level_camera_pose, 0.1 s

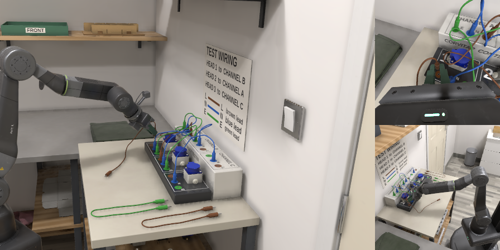R -122 540 1545, 50 71 49, 70 0 -71, 11. Base. Camera 636, 1 31 95, 100 -4 0
R470635636550571549570500429011 B500500500

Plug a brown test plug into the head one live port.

R470635636550571549570500429000
